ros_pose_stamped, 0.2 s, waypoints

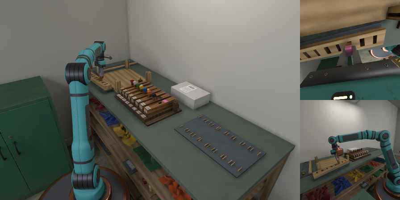R 424 633 968, -11 -8 -99, 12 -99 7, 16. Base. Camera -12 -847 1610, 45 73 -51, 85 -53 -1
pose: {position: {x: 0.4244, y: 0.6331, z: 0.9677}, orientation: {x: 0.996, y: 0.057, z: -0.060, w: 0.038}}
gripper: {position: 0.0156}
base: {forward: 0.0000, left: 0.0000, turn_left: 0.000}

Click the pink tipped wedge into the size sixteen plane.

pose: {position: {x: 0.4238, y: 0.6380, z: 0.9665}, orientation: {x: 0.994, y: 0.055, z: -0.059, w: 0.075}}
gripper: {position: 0.0000}
base: {forward: 0.0001, left: 0.0001, turn_left: 0.000}
